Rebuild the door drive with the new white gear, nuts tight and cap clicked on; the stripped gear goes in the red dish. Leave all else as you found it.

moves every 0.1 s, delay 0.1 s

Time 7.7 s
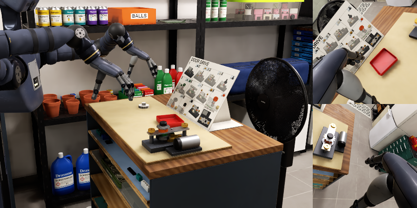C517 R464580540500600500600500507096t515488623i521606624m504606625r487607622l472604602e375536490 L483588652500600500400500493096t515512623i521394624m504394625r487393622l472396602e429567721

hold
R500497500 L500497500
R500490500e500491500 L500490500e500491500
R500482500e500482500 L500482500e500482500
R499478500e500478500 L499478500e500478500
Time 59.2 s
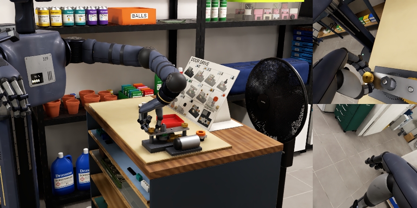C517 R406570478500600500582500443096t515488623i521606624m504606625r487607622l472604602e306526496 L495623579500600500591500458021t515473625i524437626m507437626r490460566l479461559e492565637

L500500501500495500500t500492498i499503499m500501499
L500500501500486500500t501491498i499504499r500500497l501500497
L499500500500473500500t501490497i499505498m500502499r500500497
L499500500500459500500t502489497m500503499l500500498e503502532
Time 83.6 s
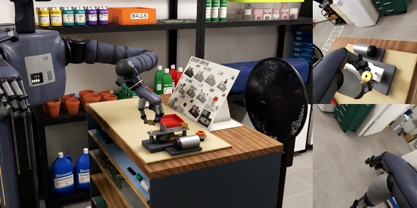C517 R406570478500600500582500443096t515488623i521606624m504606625r487607622l472604602e306526495 L493619588500600500404500527018t516469624i524436625m507437624r490457556l478458551e489573674

L490537544
L491537537
L493533527e486504526
L496526515e493501513
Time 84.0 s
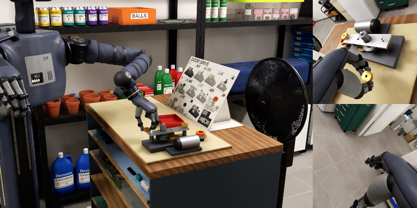C517 R407570478500600500582500443096t515488623i521606624m504606625r487607622l472604602e306526495 L489635604500600500404500527018t516469624i524436625m507437624r490457556l478458551e482576690

L499519506
L500510501
hold
hold
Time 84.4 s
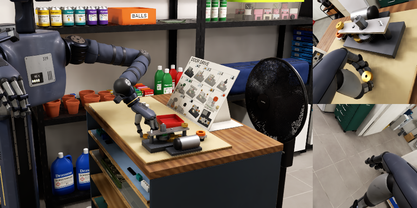C517 R407570478500600500582500443096t515488623i521606624m504606625r487607622l472604602e306526495 L489640606500600500404500527018t516469624i524436625m507437624r490457556l478458551e482576691

hold
Lt500492498i499505499m500503499
Lt500499500i500501500m500501500
Lt500501500i500499500m500499500
Lt500502500i500497500m500497500
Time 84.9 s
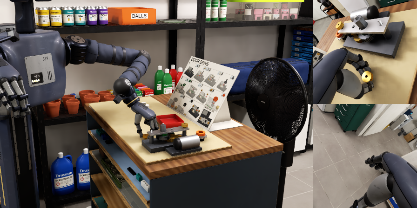C517 R407570478500600500582500443096t515488623i521606624m504606625r487607622l472604602e306526495 L489640606500600500404500527020t516471624i525435625m507436625r490457556l478458551e482576691

Lt500503500i500496500m500496500
Lt500507500i500493500m500492500r500501502l500501501
Lr500503503l501503503
Lt499505500i499496500r500501505l501502505
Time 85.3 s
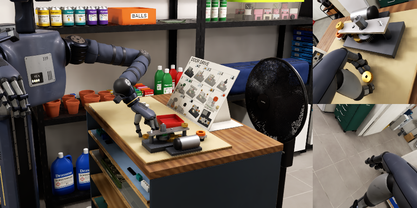C517 R407570478500600500582500443096t515488623i521606624m504606625r487607622l472604602e306526495 L489640606500600500404500527034t516477624i525428625m507429625r490458558l478460552e482576691

Lr500501503l500501503
Lr500500502l500500502
L500495500r500500502l500500502
L500485500r500500502
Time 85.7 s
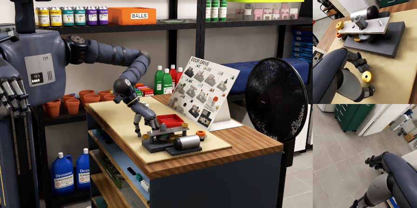C517 R407570478500600500582500443096t515488623i521606624m504606625r487607622l472604602e306526495 L489639605500600500404500527037t515479624i524427625m507427625r490459562l478461556e482576691

L504477499500507499500r500500502l501500502
L510473498500519500500r500500502
L515476497500530500500r500500502l500500502
L518482495500538500500r500500502l500500502
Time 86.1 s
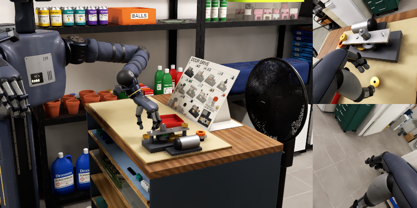C517 R406570478500600500582500443096t515488623i521606624m504606625r487607622l472604602e306526495 L492629604500600501414500551037t515479624i524427625m507427625r490459564l479461558e479570697

L520487495500541501500e489483518
L520488495500539500500r500501501e494484511
L519489495499536500500e499490502
L518491495499534500500
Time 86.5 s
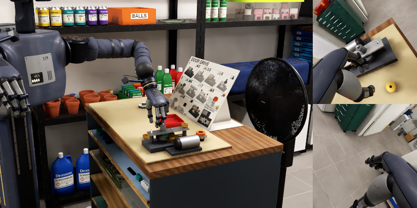C517 R407570478500600500582500443096t515488623i521606624m504606625r487607622l472604602e306526495 L500624602500600501455499589037t515479624i524427625m507427625r490460566l479461560e476564702

L518491495499534500500
L517491495499535500500
L517492495500536500500
L518493494500539500500
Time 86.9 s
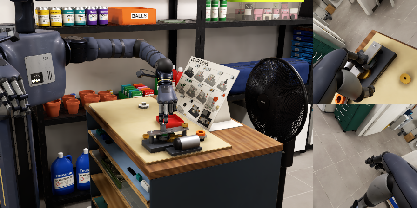C517 R407570478500600500582500443096t515488623i521606624m504606625r487607622l472604602e306526495 L508620600500600501505499600037t515479624i524427625m507427625r490460566l479461560e480564696

L520492494500543500500e522503460
L522493493500547500500e523503450
L524494493500550500500e522502440
L524496493500550500500e521500429
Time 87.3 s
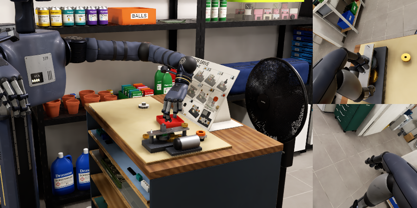C517 R407570478500600500582500443096t515488623i521606624m504606625r487607622l472604602e306525495 L518617597500600500567500574037t515479624i524427625m507427625r490460566l479461560e490566675

L524497492501549500500e514498423
L521498493501544499500e508495426
L517499495501537499500e501493435
L511499498501524499500
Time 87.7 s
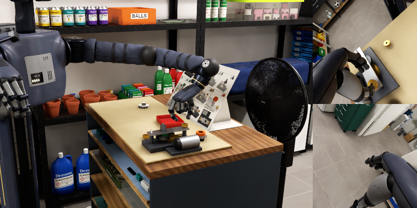C517 R407570478500600500582500443096t515488623i521606624m504606625r487607622l472604602e306526495 L527616594499600499598501519037t515479624i524427625m507427625r490460566l479461560e493564645

L504499500
hold
hold
hold
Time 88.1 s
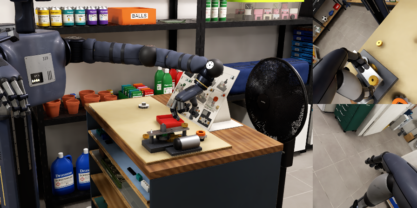C517 R407570478500600500582500443096t515488623i521606624m504606625r487607622l472604602e306526495 L528616594500600499599501510037t515479624i524427625m507427625r490460566l479461560e493564641

hold
L501507499501500500500
L501515499501501500500
L501518500
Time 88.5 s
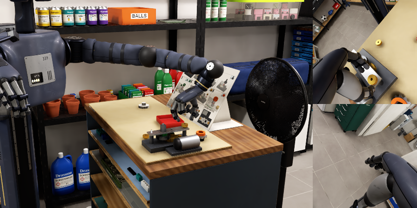C517 R406570478500600500582500443096t515488623i521606624m504606625r487607622l472604602e306526495 L528619594500600500600500510037t515479624i524427625m507427625r490460566l479461560e492565639

L501515500
L500509500
hold
hold
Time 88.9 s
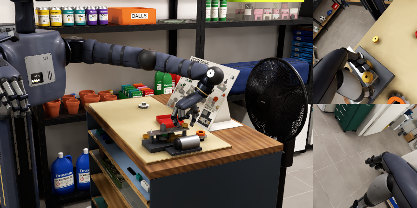C517 R407570478500600500582500443096t515488623i521606624m504606625r487607622l472604602e306526495 L528623594500600500600500510037t515479624i524427625m507427625r490460566l479461560e492567638

Lt500496500i500504500m500503500
Lt500488500i500512500m500511500
Li500512500m500511500
Lt500498500i500502500m499501500
Lt501490497i499504498m499503498r500499498l500500498
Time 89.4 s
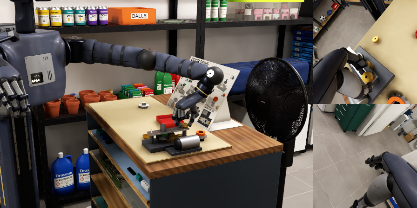C517 R407570478500600500582500443096t515488623i521606624m504606625r487607622l472604602e306526495 L528623594500600500600500510020t515471625i524436626m507436625r490460566l479461560e492567638

Lt502480493i498509496m499507496r500500497l501500497
Lt502480493i499510497m500509497r500500497
Lr500500497l501499497
Lt501481494i499511497m500508497r500500497
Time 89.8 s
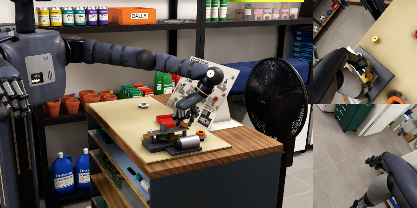C517 R407570478500600500582500443096t515488623i521606624m504606625r487607622l472604602e306526495 L528623594500600500600500510018t516469624i524436625m506436624r490460563l479461557e492567638

Lm500508497r500500497l500500498
Lt501480493r500500497l500500498
L499500500500499499500t502479493m499509497l500500498
L499499500500493499500t502478492r500499497l500499498
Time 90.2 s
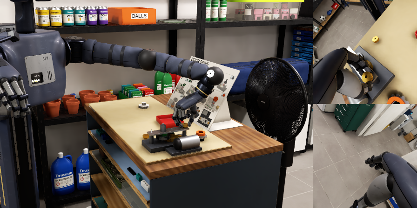C517 R407570478500600500582500443096t515488623i521606624m504606625r487607622l472604602e306526495 L528623594500600501600500510017t515469624i524437625m506437624r490460559l479460554e492567639

L500499500500487500500l500499498
L500500500500485500500t502477491i498511496
L499500500500484500500t503477492m500509496r499499499l500499499
L499499500500484500500
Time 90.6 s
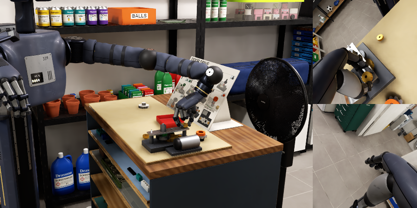C517 R407570478500600500582500443096t515488623i521606624m504606625r487607622l472604602e306526495 L528623594500600501596499528017t515469624i525437625m505437624r490459557l478459552e493568645

L500499500500484500500
L500500500499484500500r500498499
L499500500499484500500e501498520
L500499500500484500500
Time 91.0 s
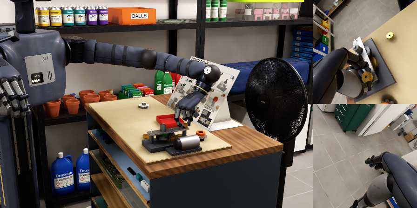C517 R407570478500600500582500443096t515488623i521606624m504606625r487607622l472604602e306526495 L528623594500600501587500550017t514469624i525438625m505437624r490457556l478458551e493568654

L500499499500486500500
L500500499499491500500
hold
hold
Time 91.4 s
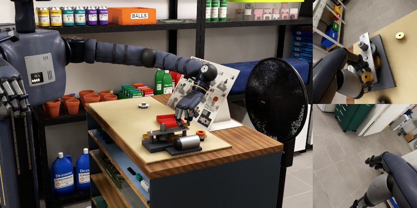C517 R407570478500600500582500443096t515488623i521606624m504606625r487607622l472604602e306526495 L528623594500600501577500564017t514469624i525438625m505437624r490457556l478458551e493568659

hold
L499499500500491499500t504480493i497509497m500508497
L500500500500480499500t504482494m500507497
L500500500500466500500t503484495i498508498m500506498
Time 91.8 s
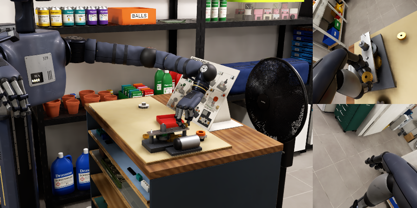C517 R407570478500600500582500443096t515488623i521606624m504606625r487607622l472604602e306526495 L528623594500600501571499571017t515469624i524437625m505437624r490457556l478458551e492569664

L500500500500456500500t502485495i499508498m501505498
L500500500500453499500t501486496i499508498e489492543
L500500500499454499500m500504498
L500500500499457499500t501487496i498507498
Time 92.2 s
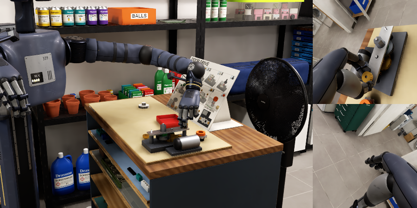C517 R406570478500600500582500443096t515488623i521606624m504606625r487607622l472604602e306526495 L528623594500600502515498599018t516470624i524437625m507437624r490457556l478458551e488566681

L500500500499460500500
L500500499499463500500
L500500499500463500500
L500500500500462500500i499506498
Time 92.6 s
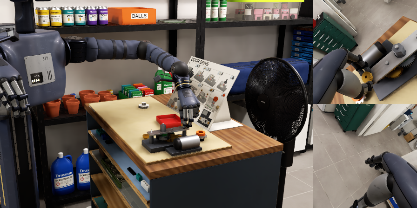C517 R406570478500600500582500443096t515488623i521606624m504606625r487607622l472604602e306526495 L528623594500600501458499591018t515470624i523437625m506437624r490457556l478458551e485563687

L501500500500461500500
L501500500500459499500t503488497
L501499499500455499500
L501499499500451499500e512502470
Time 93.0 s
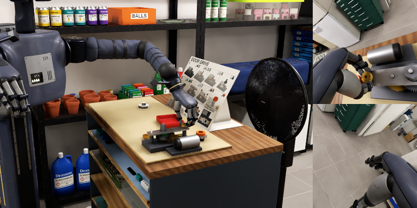C517 R406570478500600500582500443096t515488623i521606624m504606625r487607622l472604602e306526495 L528623594500600501415500552018t515470624i523437625m506437624r490457556l478458551e487564683

L501500500500447500500
L501499500500445500500
L501499500501446500500e511506450
L501499500501451500500
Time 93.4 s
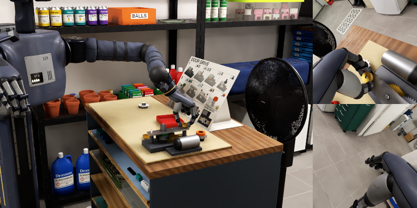C517 R406570478500600500582500443096t515488623i521606624m504606625r487607622l472604602e306526495 L528623594500600500403500478018t515470624i523437625m506437624r490457556l478458551e492566666

L501499500501462500500
L501500500501475500500t502491498i499504499m500503499
L500499501501487500500t501498500i500501500m500501500
L500499501501494500500t501501500i500499500m500499500
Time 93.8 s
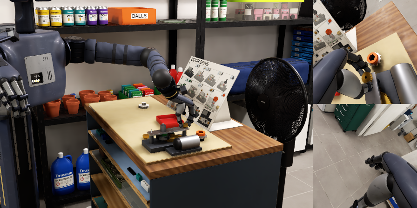C517 R406570478500600500582500443096t515488623i521606624m504606625r487607622l472604602e306526495 L528623594501600500424501435019t514471624i523437625m506437624r490457556l478458551e493569656

L500500500501499501500t501502500i500497500m500498500
L500501500500504501500t501503500i500496500m500496500
L500500500500512500500t500503500i500496500m500496500
L500500501501523500500t500503500i500497500r500501501l500500501e499493520
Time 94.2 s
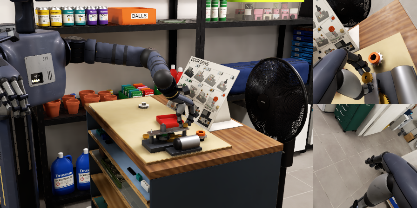C517 R407570478500600500582500443096t515488623i521606624m504606625r487607622l472604602e306526495 L528623594500600500423501436025t515474624i523433625m506433624r490457556l478458551e493568657

L500500501500538501500i500498500m500498500r500502504
L500500501500549501500i500498500m500498501r500501503l501502505
L499500501500555501500r500501506l500501503e489493549
L499500501500556501500l501502504
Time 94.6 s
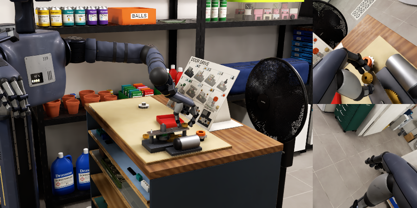C517 R407570478500600500582500443096t515488623i521606624m504606625r487607622l472604602e306525495 L528623594500600501400500491031t515476624i523430625m506430625r490458559l478460554e490565674

L500499500500553500500r500500502l501502503
L500500500499549500500r500500502l501501503e489490530
L500499500499544501500r500500502
L501498500499539501500r500500502
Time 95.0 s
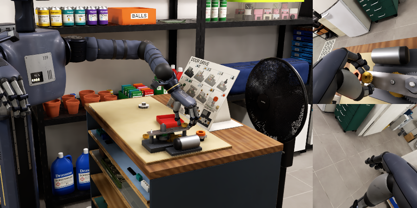C517 R407570478500600500582500443096t515488623i521606624m504606625r487607622l472604602e306526495 L528624594500600502422499563031t515476624i523430625m506430625r490459564l479462558e486562686

L501499500499536500500r500500502l500500501
L501500500499536500500r500501501
L501500500500536501500r500501501
L501499500500536501500e506504487
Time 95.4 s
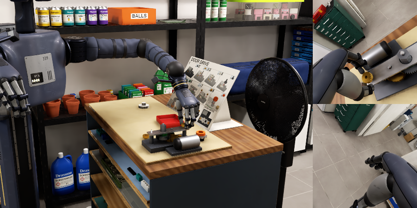C517 R406570478500600500582500443096t515488623i521606624m504606625r487607622l472604602e306526495 L528623594500600501466499594031t515476624i523430625m506430625r490460566l479461559e486563686

L500500500500538500500
L500499500500543500500
L499501500500548501500e512508463
L500501499500553501500
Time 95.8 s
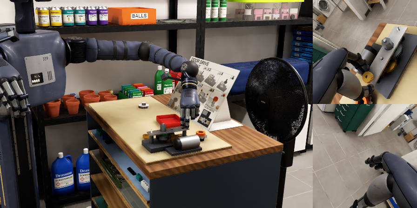C517 R406570478500600500582500443096t515488623i521606624m504606625r487607622l472604602e306526495 L528623594500600501525499597031t515476624i523430625m506430625r490460566l479461559e490566675

L500500499500556500500
L499500500501556500500
L499500500501554501500t500497500i500502500m500502500e504496432
L500500500502544501500t500495500i500510500m500505500
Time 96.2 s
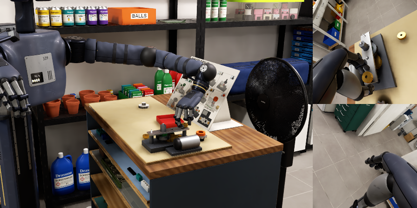C517 R407570478500600500582500443096t515488623i521606624m504606625r487607622l472604602e306526495 L528623594500600500588500548031t515476624i523430625m506430625r490460566l479461559e493567649

L500498500502531500500t500495500
L500499501501518499500t500495500i500505500m501505500
L501500501501507499500t500501500i500499500m501505500
Lt500497499i500503499m500501499
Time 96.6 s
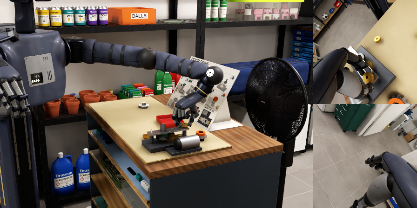C517 R406570478500600500582500443096t515488623i521606624m504606625r487607622l472604602e306526495 L528623594500600500599500510021t515472625i524436626m506436625r490460566l479461559e492566638

Lt500492498i499506499m500502499r500500498l500499499
Lt501489497i499508498m499503498r500500497l501500497
L500500500500492500500r500500497l501499497
L500500501500482500500i499508498m500504499r500500497
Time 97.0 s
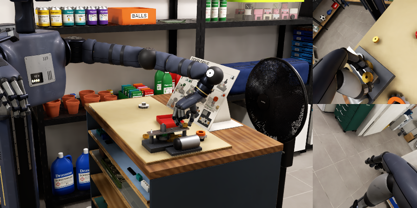C517 R406570478500600500582500443096t515488623i521606624m504606625r487607622l472604602e306526495 L528623594500600501599500511019t515471624i524437626m506437625r490460564l479461557e492566639

L500500501500468499500r500500497l501499498
L500500500500455499500r500500497l500500498e501500556
L500500501499446499500t502489497m500504498r500500497l500500498
L501500501499443499500t502488497i498509497m500505498r500499497l500500498
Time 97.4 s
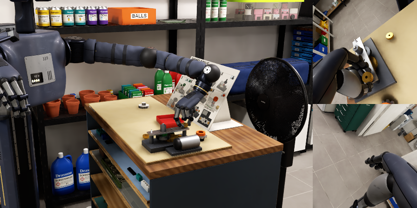C517 R406570478500600500582500443096t515488623i521606624m504606625r487607622l472604602e306526495 L528623594501600502580498560018t514471624i524438626m506437625r490460560l479460554e493567661

L501500501499444500500t503486496l500499498e487495560
L501500500499448499500r500499498l500499498
L500500500499453499500e487486539
L500499500498458499500r499499499l500499499
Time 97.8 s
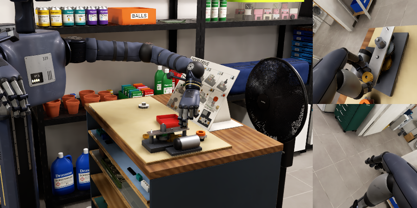C517 R406570478500600500582500443096t515488623i521606624m504606625r487607622l472604602e306526495 L528623594500600502512498599018t515471624i524438626m507437625r490459557l478459552e488563681

L500500500499463499500
L500500500499465500500
L500500500499465500500i498509497r500499499
Re500501500 L500500500500465500500e500489500
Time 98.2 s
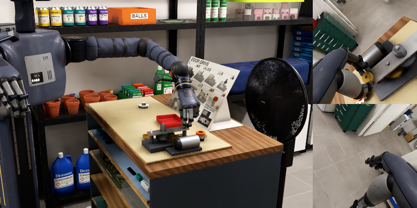C517 R406570478500600500582500443096t515488623i521606624m504606625r487607622l472604602e306525495 L528623594500600501458499591018t515471624i524438626m507437625r490458557l478458551e485560687

L500500500500465500500
L500499500500462500500
L500499500500457500500
L500500500500453499500e511500472
